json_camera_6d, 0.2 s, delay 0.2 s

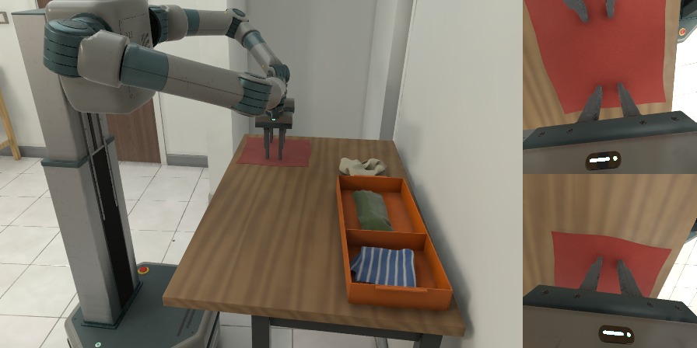R 46 -68 1489, 1 87 50, -99 -6 12, 36. L 64 -137 1624, 0 92 40, -99 -5 12, 36. Base. Camera 625, -1 -89 -45
{"right": {"position": [0.046, -0.068, 1.489], "rotation": [-0.133, 0.491, -0.861, -0.991, -0.060, 0.119], "gripper": 0.036}, "left": {"position": [0.064, -0.137, 1.624], "rotation": [-0.133, 0.397, -0.908, -0.991, -0.052, 0.123], "gripper": 0.036}, "base": [0.000, 0.000, 0.000]}

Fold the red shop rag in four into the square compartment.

{"right": {"position": [0.046, -0.064, 1.492], "rotation": [-0.133, 0.491, -0.861, -0.991, -0.060, 0.119], "gripper": 0.036}, "left": {"position": [0.064, -0.133, 1.627], "rotation": [-0.132, 0.397, -0.908, -0.991, -0.051, 0.122], "gripper": 0.036}, "base": [0.000, 0.000, 0.000]}
